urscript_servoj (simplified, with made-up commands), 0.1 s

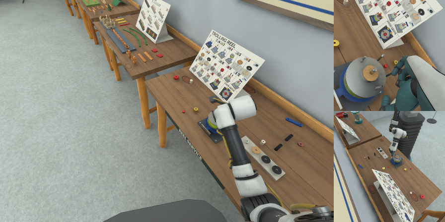R joints 9 18 106 -6 -86 40, 464 -381 967, 0 0 -100, 77 -64 0, 30, tips 16 16 107, 16 78 108, 6 44 72, -10 39 62, -22 40 56. Torso joints 456. Base. Camera 69 -17 1555, 64 -11 -76, -18 -98 0
servoj([0.1593, 0.3134, 1.8416, -0.1019, -1.4981, 0.7023])
rq_move(175)
set_thumb([0.016, 0.016, 0.107])
set_index([0.016, 0.078, 0.108])
set_middle([0.006, 0.044, 0.072])
set_ring([-0.010, 0.039, 0.062])
set_little([-0.022, 0.040, 0.056])
set_torso([0.456])
set_base([0.000, 0.000, 0.0000])

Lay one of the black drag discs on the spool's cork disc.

servoj([0.0105, 0.4459, 1.9333, -0.0562, -1.5189, 0.9105])
rq_move(174)
set_thumb([0.015, 0.016, 0.107])
set_index([0.016, 0.078, 0.107])
set_middle([0.006, 0.044, 0.073])
set_ring([-0.010, 0.040, 0.063])
set_little([-0.022, 0.040, 0.057])
set_base([0.000, 0.000, 0.0001])
